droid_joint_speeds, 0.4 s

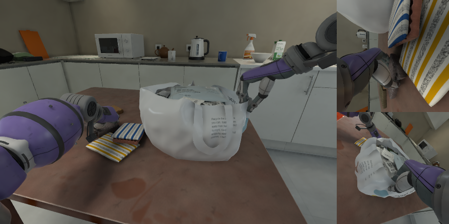R joints 92 107 -30 108 111 -62 -12, 470 -439 918, 16 -4 -99, 94 32 14, 0, tips 15 38 126, 21 50 125, 4 50 126, -12 49 122. L joints 128 -11 -78 24 70 -38 -50, 824 -91 776, 66 22 -72, -31 95 0, 57, tips 15 -16 125, 19 -87 125, 4 -88 126, -12 -84 122. Torso joints 170. Head -30 24. Camera 237 -47 1079, 79 -46 -41, -51 -86 0

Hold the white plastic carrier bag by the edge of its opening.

[-0.01, -0.01, 0.00, 0.00, -0.01, 0.00, 0.00, 1.00, 0.004, 0.032, -0.013, -0.001, -0.013, -0.004, -0.001, -0.011, -0.006, 0.000, 0.000, 0.000, 0.00, 0.00, 0.00, 0.00, 0.00, 0.00, 0.00, 0.53, -0.001, 0.016, 0.001, 0.002, -0.006, -0.001, 0.000, 0.000, 0.000, 0.000, 0.004, 0.000, 0.000, 0.00, 0.00]
